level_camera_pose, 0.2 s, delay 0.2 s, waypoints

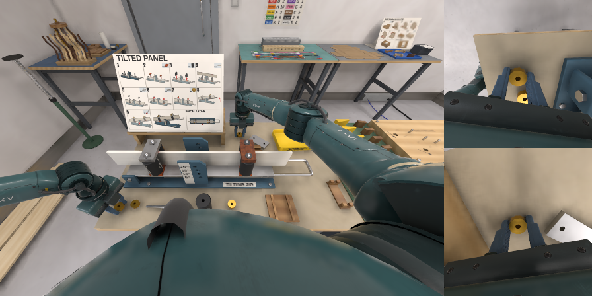R 92 533 562, 0 100 0, 100 0 0, 29. L -365 530 190, -1 100 1, 26 0 97, 29. Base. Head -15 49. Camera 550, 0 75 66, 100 0 0
R523633390500600500600500500029 L409633297499600501526500597029 B500500500 E500500

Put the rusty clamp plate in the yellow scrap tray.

R523634391500600501600500500040 L409634297499600501526500596040 E502498
